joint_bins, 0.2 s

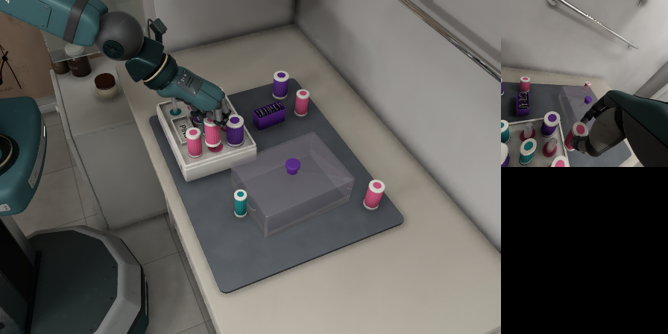R joints 13 -3 121 22 25, 536 -78 167, 14 22 -96, 85 -53 0, 13, tips 15 27 124, 15 68 125, 7 44 67. Torso joints 475. Base. Camera 498 -725 773, 12 64 -76, 99 -17 1

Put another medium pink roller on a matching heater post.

120 127 122 136 129 0 128 128 128 128 128 128 128 128 127 128 128 128 128
